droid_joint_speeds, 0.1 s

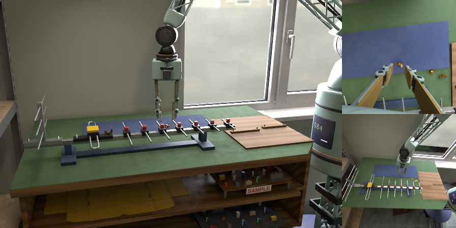R joints 20 45 109 0 26 83, 726 -251 869, 0 0 -100, -97 23 0, 45. Torso joints 157. Base. Camera 1041 1078 1293, -23 -93 -29, -97 24 0

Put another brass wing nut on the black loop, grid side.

[-0.01, 0.10, 0.01, 0.00, -0.12, 0.01, 0.74, 0.000, 0.000, 0.000, 0.00]
